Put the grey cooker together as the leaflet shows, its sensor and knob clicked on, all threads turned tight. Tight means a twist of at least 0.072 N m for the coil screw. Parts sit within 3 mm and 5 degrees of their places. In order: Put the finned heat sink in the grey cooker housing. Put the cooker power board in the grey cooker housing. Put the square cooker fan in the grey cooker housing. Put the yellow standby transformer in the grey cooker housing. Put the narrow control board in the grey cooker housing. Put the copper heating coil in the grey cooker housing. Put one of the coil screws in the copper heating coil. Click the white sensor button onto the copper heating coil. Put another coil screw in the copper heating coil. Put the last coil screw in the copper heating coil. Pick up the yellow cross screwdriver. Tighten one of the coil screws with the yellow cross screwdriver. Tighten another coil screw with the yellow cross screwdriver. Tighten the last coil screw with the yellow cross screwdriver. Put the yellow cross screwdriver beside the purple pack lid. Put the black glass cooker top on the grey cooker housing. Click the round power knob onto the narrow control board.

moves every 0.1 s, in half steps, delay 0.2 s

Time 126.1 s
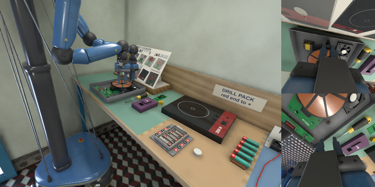C525 R476582460500600500598500520031e410533416 L488587513500600500569500427015e409522512

L433478568500478500500
L420496583500474502500
L416502584500472502500
L416502584500472500500
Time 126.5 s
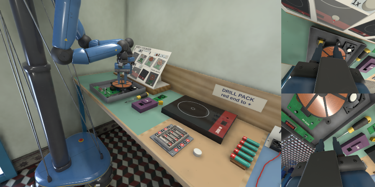C525 R476582460500600500598500520031e410533416 L475582525500600500579500438038e396529516

L418500585500472500500
L418500583500472502500
L418502583502472502500
L418502585502472502500
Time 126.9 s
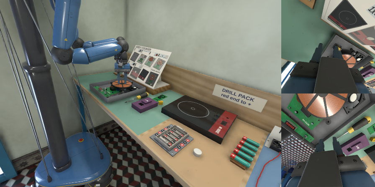C525 R476582460500600500598500520031e410533416 L457582544500600499590499456038e382533519

L418500585500474500500
L418500583500474500500
L418500583502472502500
L428500583502474502500
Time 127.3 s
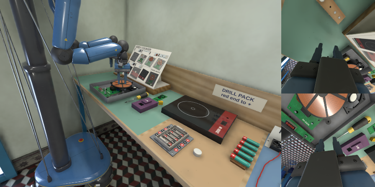C525 R476582460500600500598500520031e410533416 L437582564501600499598499478038e372535520

L446500582502476500500
L484502581500482500500
L531502580
L557512572502496502500
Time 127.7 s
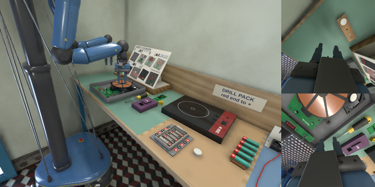C525 R475582460500600500598500520031e410533416 L428583580501600499600499493038e372535524

L558528556
L547538539
L532538526
L519530515
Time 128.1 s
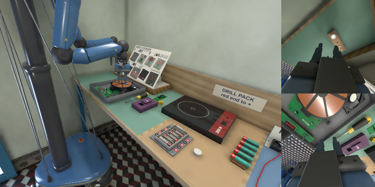C525 R476583460500600499598500520031e410533416 L440588593499600500600501495038e384530536

hold
hold
hold
hold
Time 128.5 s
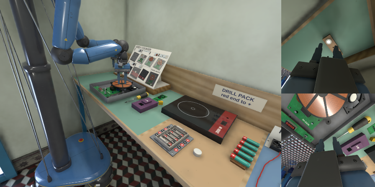C525 R476582460500600500598500520031e410533416 L442592595500600500600500495038e386528538

hold
R513500485 L502522500
R524500472 L504542500500502500500
R526500470 L504550500
R524500474 L502548500
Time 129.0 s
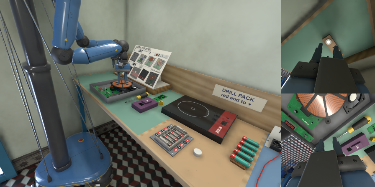C525 R478582458500600500598500520031e409533418 L442595595500600500600500495038e387528539

R515500483 L500538500
L500526498500500498462
L500514500
R498498500 L498504500
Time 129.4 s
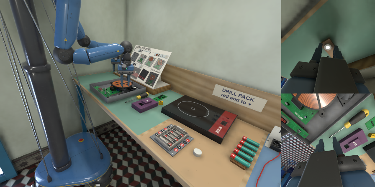C525 R482583454500600500598500520031e409533421 L443605595500600500600500494038e388527540

hold
hold
hold
hold
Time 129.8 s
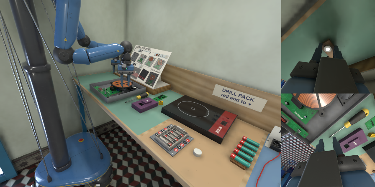C525 R482582454500600500598500520031e409533421 L443606595501600500600499494038e388527540

hold
hold
hold
hold
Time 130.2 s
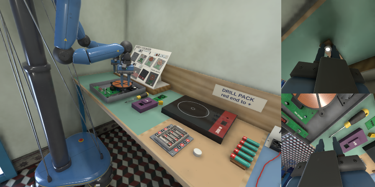C525 R482582454500600500598500520031e409533421 L443606595500600500600500494024e388527540

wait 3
L500494500
L500470500500502500500
L500440498500504500500
L501416492500506500500
L505408482500510502500
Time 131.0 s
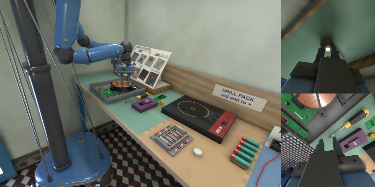C525 R482582454500600499598500520031e409533421 L443599595501600500600499493024e387528539

L513426457500516502500
L519452429498522500500
L527478406498528500500
L532494390500532502500
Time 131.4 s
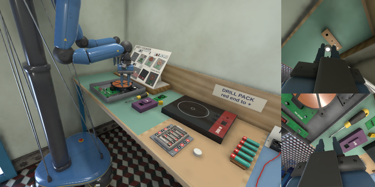C525 R482582454500600499598500520031e409533421 L446583583501600500598499478024e385530533

L532500384500534500500
L534500384498534500500
L534500384498532500500
L532500386500532500500
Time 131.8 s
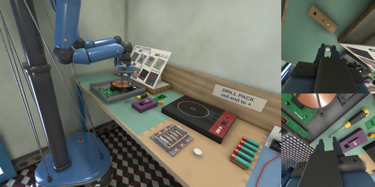C525 R482582453500600500598500520031e409533421 L453583558500600500589500454024e382533524

L532500386498534500500
L534500384498534500500
L534500384498532500500
L534500384498532500500
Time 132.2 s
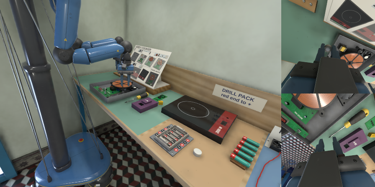C525 R482582454500600499598500520031e409533421 L460583536500600500577500436024e383533517

L534500386498534500500
L532502390500532500500
L529508402500528498500
L524518417498526498500
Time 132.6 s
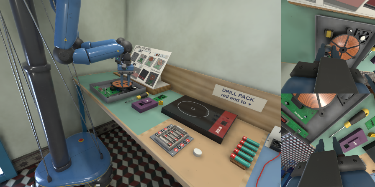C525 R482582454500600499598500520031e409533421 L467583508500600501557501418024e387532511

L518526439498520500500
L513528457498514500500
L508518476498508500500
L502506494500504500500
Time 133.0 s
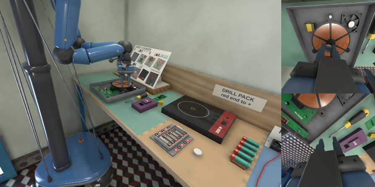C525 R482582453500600500598500520031e409533421 L471588496500600500545500411024e392531507

hold
hold
L500512502500498498500
L502524504498498498500
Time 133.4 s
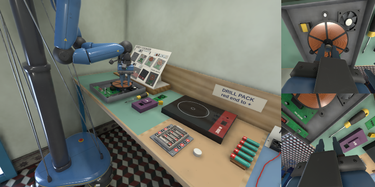C525 R482582454500600500598500520031e409533421 L471589495500600500544500410024e392530507

L500524502
L500518500
L500514500
L500512500
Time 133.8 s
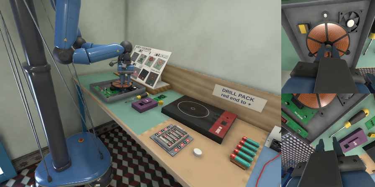C525 R482582454500600500598500520031e409533421 L471594496501600499544499410024e392531507

L500508500
L500506500
hold
hold
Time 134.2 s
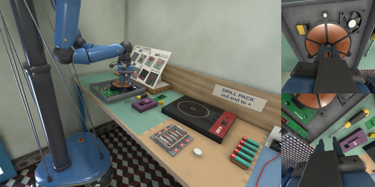C525 R482582454500600500598500520031e409533421 L471596496501600499544499410024e392530507

hold
L500502500
L500508500
L500514500
L500520500
L500524500
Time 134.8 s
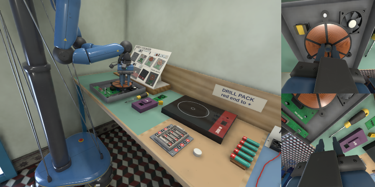C525 R481582454500600500598500520031e409533421 L471596496501600499544499410024e392530507

L500526500
L500528500
hold
L500530500
hold
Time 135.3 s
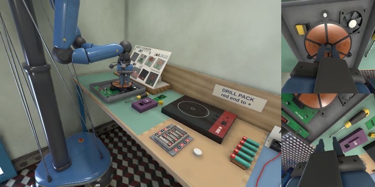C525 R481582453501600500598499520031e409533421 L471596496501600500544499410024e393530507

hold
hold
R506502500 L500516500
R506504500 L500506500500500500510
L500502500500500502509
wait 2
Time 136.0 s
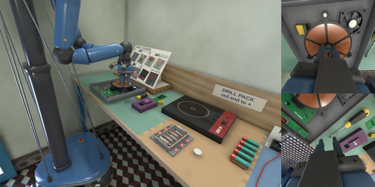C525 R482583453500600500598500519031e409533421 L471596496500600500544500410025e392530507

hold
L500500500
hold
hold
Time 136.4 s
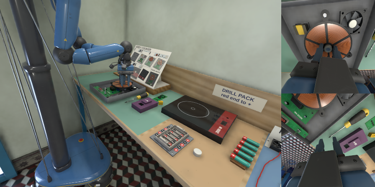C525 R481583453500600500598500520031e409533421 L471597496500600499544499410033e393530507

L500496500
L500468500
L498440506500504500485
L492436534502514500500
L486450563502522502500
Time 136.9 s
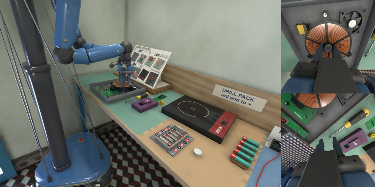C525 R482583453500600500598500520031e409533421 L471590496500600499543499410033e392530507

L477472595500528502500
L474492614500532502500
L473502622500536500500
L473502624500536500500
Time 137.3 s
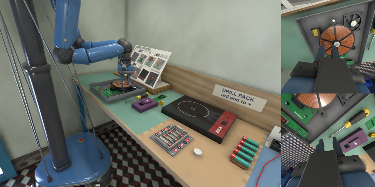C525 R482583453500600500598500520031e409533421 L468583512500600500527500404018e388532513

L473500624502536500500
L473500622502536500500
L473500622502536500500
L475502623502536500500
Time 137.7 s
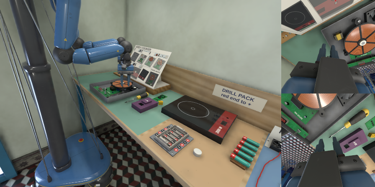C525 R482583454500600500598500520031e409533421 L461583542500600499497499400018e385532519

L475502623502534500500
L476504621500534500500
L479518603500532502500
L482534581502528500500
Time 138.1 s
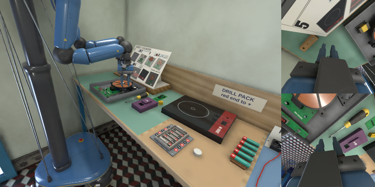C525 R482583454500600500598500520031e409533421 L456583569500600499471499404018e387531528

L488542557502522500500
L493542538502516500500
L497524518502510500500
L498508504
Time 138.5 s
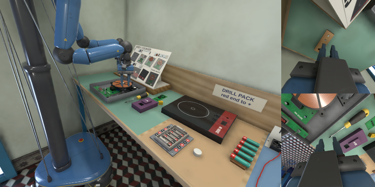C525 R482583454500600500598500520031e409533421 L453592582500600499455499411018e390528534

hold
hold
L500520500
L502540500500500498500
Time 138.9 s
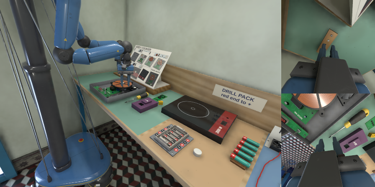C525 R482583454500600500598500520031e409533421 L453593583499600500453500412018e390528534

L502548500
L500546500
L500538498
L500526498502500500482
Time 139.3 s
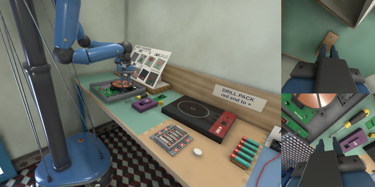C525 R482583454500600500598500520031e409533421 L453602583500600500453500412018e391528535

L500514500
hold
hold
hold
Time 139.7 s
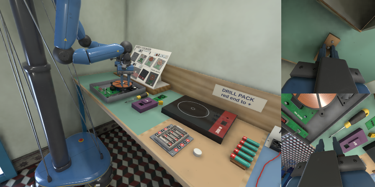C525 R482583453500600500598500520031e409533421 L453606583500600501453501412018e391527536

hold
hold
hold
hold
hold
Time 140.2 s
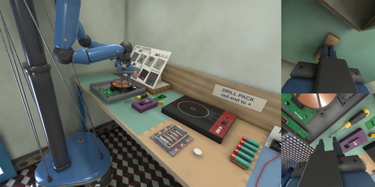C525 R482583454500600500598500520031e409533421 L453606583500600501453501412008e391527536

L500494500
L500468500
L500438498
L499414490500498500500
L498404478
L497426450498496500500
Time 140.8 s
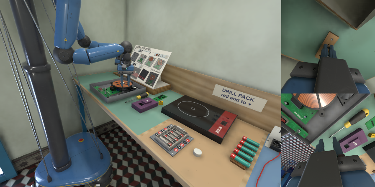C525 R482583454500600499598500520031e409533421 L453597583500600501453501412008e389529534

L498454420498494500500
L495480395500494502500
L494496381500494502500
L495502373498494500500
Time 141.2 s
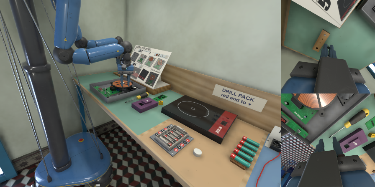C525 R482583454500600499598500520031e409533421 L452583570501600501456501410008e383532525

L495502373498494500500
L493500375498494500500
L495502375498492500500
L495502373498492500500
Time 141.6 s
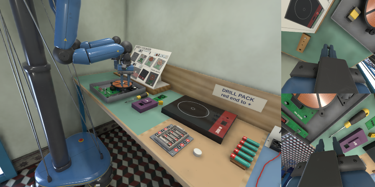C525 R482583453500600500598500520031e409533421 L451583542500600501460501408008e375535516

L494504377498494500500
L495516393498494500500
L498528414498494500500
L498536436
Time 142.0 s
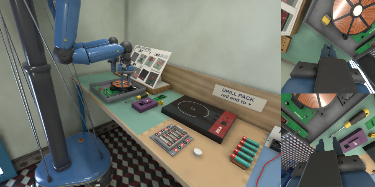C525 R482583454500600499598500520031e409533421 L450583516500600501465501406008e370536512

L499538456500498500500
L500524478
L500508494
hold
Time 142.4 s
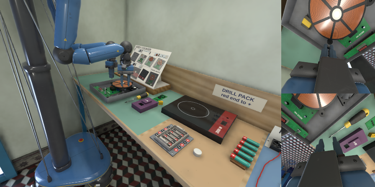C525 R482583454500600500598500520031e409533421 L449591503500600501468501405008e370536510

hold
L500510500498498500500
L500520498
L500520498
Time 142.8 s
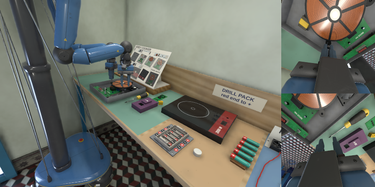C525 R482583453500600500598500520031e409533421 L449593503500600500469500405008e370536511

L500516500
L500512500
L498508500
L498506500
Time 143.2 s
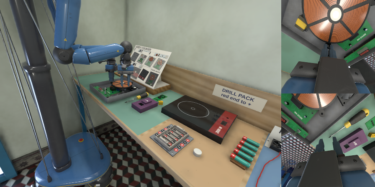C525 R482583454500600500598500520031e409533421 L449596503500600500469500405008e370536511

L500506500
hold
hold
R512500501500514500487 L500500500500500498510
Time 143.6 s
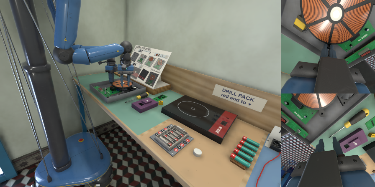C525 R482583454500600500598500520031e409533421 L449597503500600500469500405008e370536511

R526500502500530500500 L500500500500500498507
R536500504502544500500 L500500500500500500500
R540504505502554500500 L500494500
R540514505502558500500 L500468500
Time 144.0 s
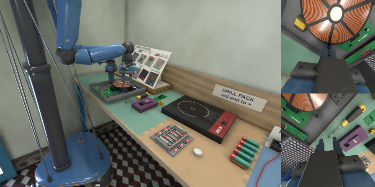C525 R486583454500600500600500499020e413534423 L449597503501600500469500405008e369536511

R536524504502560498500 L500440504500502500503
R530532504502558498500 L502434528500506500500
R526534504504556498500 L506444559500508500500
R522532504504550496500 L512468593500512500500
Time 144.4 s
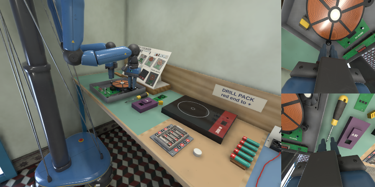C525 R495589455501600502587500451018e419536426 L449585507501600500466500406015e370536511

R520528503502542496500 L514490615500514500500
R516524503502534498500 L516500623500514502500
R512518503502526498500 L515500625502516500500
R506510500502514498500 L515500625502516500500
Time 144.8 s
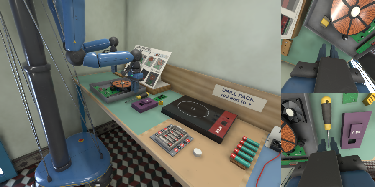C525 R499595456504600503569500427018e421536427 L453583532500600499456499410018e374535514

L515500625502514500500
R498500500500500500500 L515500625502514500500
L514504619502516500500
L513518603502514500500
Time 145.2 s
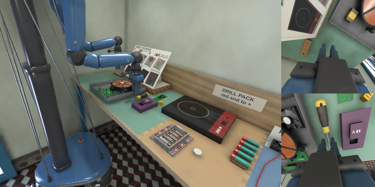C525 R499596456504600504566500425018e421536427 L455583556500600499448500415018e383533523

L510534581502512500500
L508542557502510500500
R500498498 L505540536502508498500
L503524518
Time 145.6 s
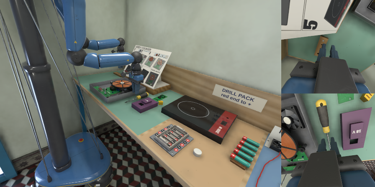C525 R499596456504600504566500425018e421536427 L457589575500600500440500420018e390529531

L500508506
L500500500500500500500
hold
R500502500 L500504500
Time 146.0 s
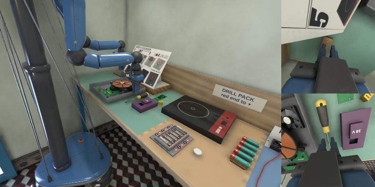C525 R499596456504600504566500425018e421536427 L458592577501600500438500421018e391528533

R500514502 L502522502
R498526504500502500500 L504540502
R496528504 L504548502
R496528502 L502548500
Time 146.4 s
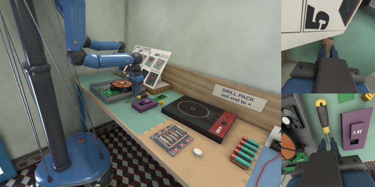C525 R499599456504600504565500424018e422536427 L458597577500600500438500421018e392528533

R500534502 L498538500
R502538502 L498526500
R502532502 L500514500
R500524500500500500482 L500504500502498502482
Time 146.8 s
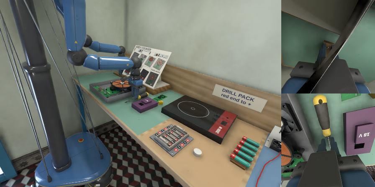C525 R499606457504600504565500424018e422536427 L458606577500600500438500421018e394527534

R500514500
R500504500 L500500500500500500500
hold
hold
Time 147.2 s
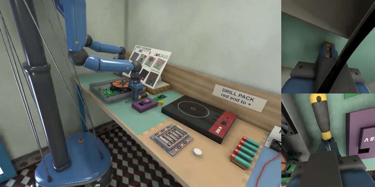C525 R499610457504600504565500424011e423536428 L458606578500600500439500421008e394526535

hold
hold
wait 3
R500496500 L500496500
R500476500498500502500 L500470500
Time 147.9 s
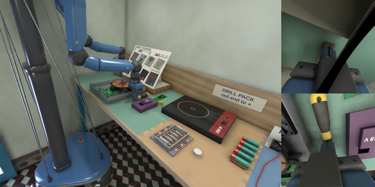C525 R499610457504600504565500424005e423536428 L458606578500600500439500421008e394526535

R500454500 L500440498
R498432498498500502500 L496418496
R498420498498502504500 L487410489
R498422500498502504500 L468424472
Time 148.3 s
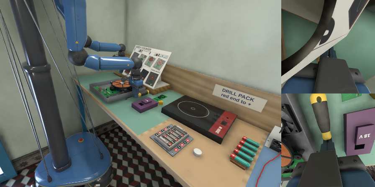C525 R499598457503600502565500424005e422536427 L458592577500600501439501421008e392528533

R500432500498500504500 L451450455
R500446498498498504500 L442476440500506500500
R500458498 L447492428498512500500
R500476500 L477500422498524502500
